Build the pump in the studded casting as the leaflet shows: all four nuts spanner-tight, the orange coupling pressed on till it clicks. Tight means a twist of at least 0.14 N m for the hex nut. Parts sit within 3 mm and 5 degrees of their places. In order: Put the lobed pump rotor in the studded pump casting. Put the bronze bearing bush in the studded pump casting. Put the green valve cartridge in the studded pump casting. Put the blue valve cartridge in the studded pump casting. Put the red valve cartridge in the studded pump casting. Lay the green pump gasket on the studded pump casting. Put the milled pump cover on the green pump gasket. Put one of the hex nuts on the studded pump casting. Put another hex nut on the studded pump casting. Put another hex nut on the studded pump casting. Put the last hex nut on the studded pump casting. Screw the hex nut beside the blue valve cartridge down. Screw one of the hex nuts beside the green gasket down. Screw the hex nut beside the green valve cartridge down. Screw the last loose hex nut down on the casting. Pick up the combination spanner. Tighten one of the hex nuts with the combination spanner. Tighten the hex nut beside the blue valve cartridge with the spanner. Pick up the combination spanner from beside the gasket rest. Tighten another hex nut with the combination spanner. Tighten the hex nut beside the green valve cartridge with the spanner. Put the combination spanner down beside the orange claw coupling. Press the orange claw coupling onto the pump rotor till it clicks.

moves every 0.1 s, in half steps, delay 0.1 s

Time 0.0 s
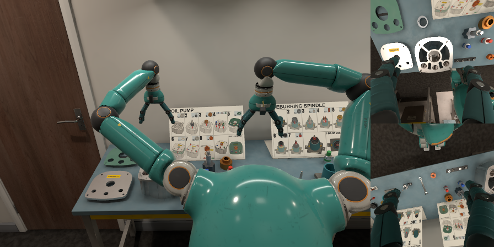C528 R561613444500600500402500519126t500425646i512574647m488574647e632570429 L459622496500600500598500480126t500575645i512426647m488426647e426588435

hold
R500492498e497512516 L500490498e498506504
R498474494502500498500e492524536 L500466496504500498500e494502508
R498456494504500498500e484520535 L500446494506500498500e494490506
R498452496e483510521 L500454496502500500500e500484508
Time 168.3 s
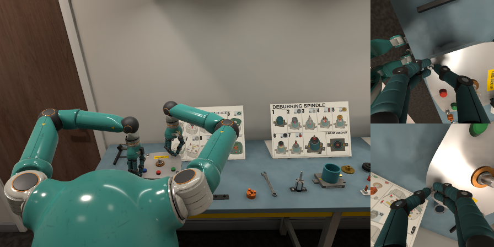C528 R476669501500600500411500454004t500488645i512509646m488510646e532615452 L437669466501600500545500589003t500511646i512490647m488491646e364598461

R502504498502608500500e504496498 L502508500502610500500i500502500m500499500
R502506498500610500500 L500508500500610500500
R500506498500608500500 L500508500500608500500e500512502
R500506500500608500500 L500508498502606500500e500510502
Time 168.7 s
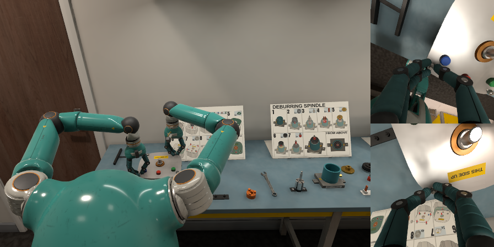C528 R476669501500600500405500532004t500489646i512509647m488511647e533615452 L438669466500600500596500529003t500511646i512490647m488490646e363602462

R500506500500608502500 L500508498502608500500e498512502
R498506498500608502500t500502500m500497500 L498508500500608500500e498516504
R498506500502608500500e500496500 L498508500500608500500e498516502
R498506500500608500500t500502499m500497499 L498508500500608500500i500501499e498516502
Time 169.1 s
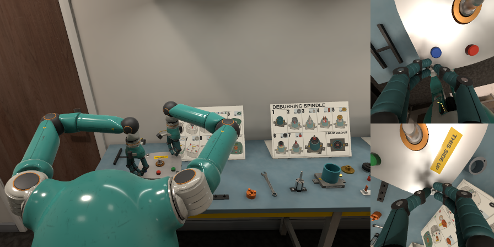C528 R476669500500600500457500591004t500489646i512510647m488510647e533615452 L438669465501600500588500452003t500511646i512491647m488490646e363603462

R498506500500608500500m500497499 L496508500500610502500e498514502
R498506502500608500500 L496508500500608502500t500499499m500500501e498514502
R498506502500608500500 L496508500502608500500e496512502
R500506502502608500500 L496508502502608500500m500501501
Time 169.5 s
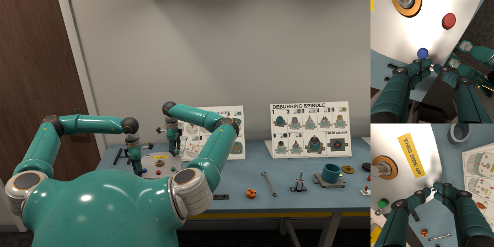C528 R475669500500600500535500594004t500489645i512510647m488510647e532614452 L437669465500600500526500403003t500511645i512491646m488490646e363606462

R500506502502608500500 L496508502500608500500
R500506502500608502500m500497498e498496500 L498508504500608500500t500499500m500499501
R500506504500608502500 L498508504502608500500m500498501
R500506504500610500500 L498506502502610500500m500497501
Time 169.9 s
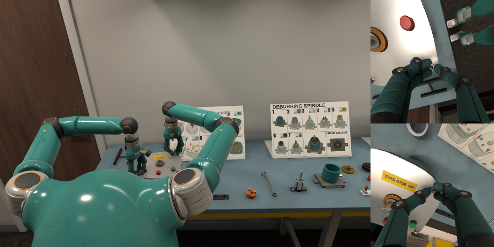C528 R475669501500600500592500540003t500489645i512510647m488510647e532613452 L437669465501600500449500414003t500512646i512491646m488493646e362608463

R502506502500608500500t500502500m500497499 L498506504500608500500m500496501
R502504502500600500500e500494500 L498506504500600500500i500501500
R502498502500562500500 L498498502500564500500m500496501
R502490500500516500500t500502500 L498492502500516502500t500497500
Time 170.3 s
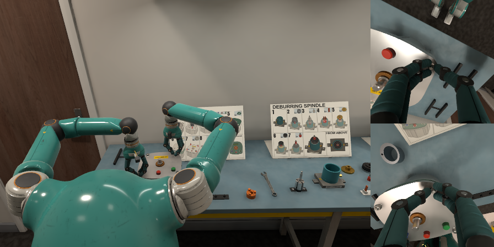C528 R475669501500600500594500467003t500489646i512510647m488509646e531612452 L436669465501600500404501472003t500512646i512491646m488491646e361611463

R500486500500456500500m500498500 L500488502500458502500i500501500e502482498
R500488498500408498500m500500501 L502488498500412500500t500499500m500500501e502478498
R500494496500388498500t500499500m500502501 L502494496498392500500t500501500m500501500e500484498
R500500498498392500500 L502500498498396500500m500502500
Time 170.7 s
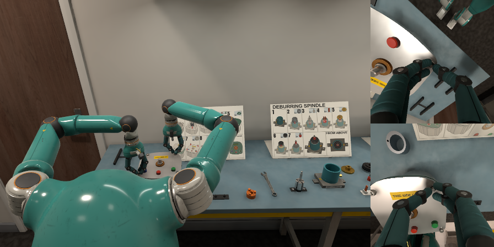C528 R475667501500600500600499509000t500491645i512510647m488508646e531611452 L436667465500600500423500437002t500509646i512491647m488489647e362608462

R500500500498434500500 L502500500500438500500i500499500m500502499
Rt500499500 L500502500500480500500
R500502500500498500500
L500500500
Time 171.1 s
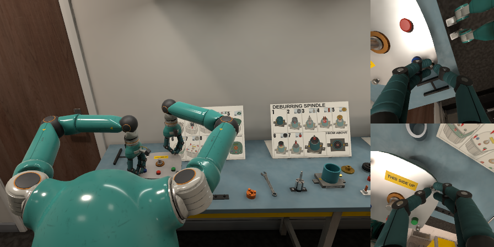C528 R475666501500600500588500547003t500490646i512510647m488509647e532612452 L436667465500600500452500412002t500510646i512490647m488491647e362607462

R500500500500498500500 L500500500500496500500
R500500500500464500500 L500500498500462500500
R502500498500420500500 L502502498498418500500
R502502498498396500500 L504502498498394500500
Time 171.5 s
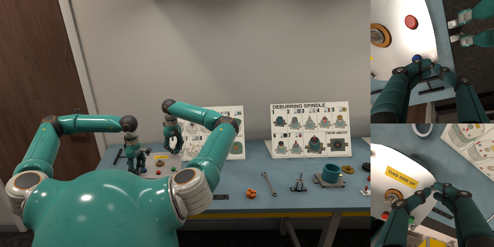C528 R475666501500600500578500563003t500489646i512510647m488509647e532612452 L436667465500600500471501404002t500510646i512490647m488491647e362606462

R502502498498392500500 L504502500498390500500
R502502498498392500500e502500498 L502500500500390500500e504482498
R502500500500390500500 L502500502500388502500
R502498500500390500500 L502500502500388500500
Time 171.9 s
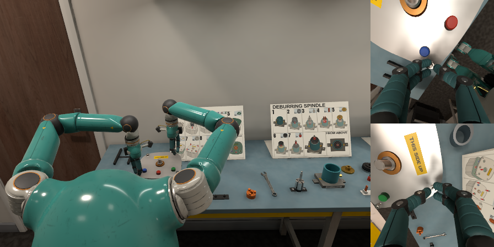C528 R476667500500600500508500600003t500489646i512510647m488509647e532613452 L437667465500600500551500414002t500510646i512490647m488491647e363604462

R504502500498390500500 L502502502498388500500
R502502502498390500500e500500500 L500500502498388500500e502484496
R502502502500390500500 L500500502500388500500
R502500502500392500500 L500500502500390500500
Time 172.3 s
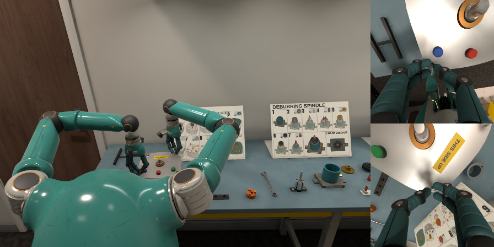C528 R476666501500600500431500573003t500489646i512510647m488509647e533614452 L437667466500600500598500481002t500510646i512490647m488491647e363601462

R502502502498392498500 L500502502498390500500
R502500502500392498500 L500500504498388500500
R500500502500390500500e500498500 L498500504500388500500e504478494
R500500502498390500500 L498500502500388502500
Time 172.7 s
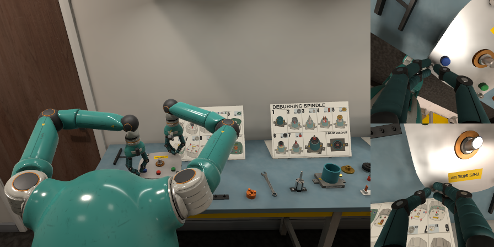C528 R477666501500600500400500500003t500489646i512510647m488509647e532615452 L437667466500600500580500560002t500510646i512490647m488491647e363599461

R500500504498390500500 L498500500500388500500
R498502504500392500500 L498500500500390500500
R496500502500392500500e498498502 L498500502498390500500
R496500500500390500500 L498500500498388500500
